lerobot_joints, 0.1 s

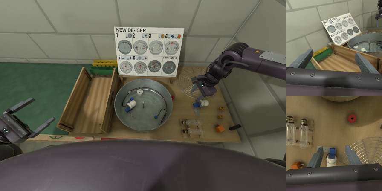R joints 102 60 -118 102 -69 7 -154, 456 -296 141, -2 10 -99, 97 26 1, 56. L joints 54 122 -126 112 59 53 -119, 284 435 268, 82 -57 -7, -56 -75 -34, 110. Torso joints 847. Base. Camera 121 3 682, 51 2 -86, 3 -100 0
{"right_j1.pos": 102.0, "right_j2.pos": 60.3, "right_j3.pos": -117.8, "right_j4.pos": 102.2, "right_j5.pos": -68.8, "right_j6.pos": 7.1, "right_j7.pos": -153.9, "right_grip.pos": 51, "left_j1.pos": 53.9, "left_j2.pos": 121.7, "left_j3.pos": -125.9, "left_j4.pos": 111.8, "left_j5.pos": 59.3, "left_j6.pos": 53.1, "left_j7.pos": -119.3, "left_grip.pos": 100, "t1.pos": 846.7, "forward.pos": 0.0, "left.pos": 0.0, "turn_left.pos": 0.0}

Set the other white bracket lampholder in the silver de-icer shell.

{"right_j1.pos": 102.4, "right_j2.pos": 65.1, "right_j3.pos": -118.5, "right_j4.pos": 97.9, "right_j5.pos": -69.8, "right_j6.pos": 8.0, "right_j7.pos": -158.8, "right_grip.pos": 51, "left_j1.pos": 53.9, "left_j2.pos": 121.7, "left_j3.pos": -125.9, "left_j4.pos": 111.8, "left_j5.pos": 59.3, "left_j6.pos": 53.1, "left_j7.pos": -119.3, "left_grip.pos": 100, "t1.pos": 846.7, "forward.pos": -0.1, "left.pos": -0.1, "turn_left.pos": 0.0}
